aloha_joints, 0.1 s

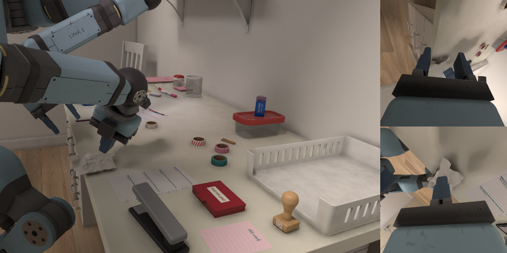R joints 84 6 -101 82 -66 78 -24, 501 92 57, -43 14 -89, 90 12 -42, 0. L joints 103 13 -119 133 75 -94 81, 359 115 88, 34 41 -85, 53 66 53, 51. Torso joints 166. Camera 905 -485 341, -31 90 -32, 94 34 6
[1.789, 0.231, -2.077, 2.325, 1.315, -1.644, 1.416, 0.54, 1.469, 0.101, -1.755, 1.424, -1.161, 1.353, -0.421, 0.00, 0.166]

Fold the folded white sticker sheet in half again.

[1.778, 0.176, -2.079, 2.278, 1.318, -1.666, 1.417, 0.54, 1.464, 0.117, -1.758, 1.420, -1.108, 1.322, -0.324, 0.00, 0.167]
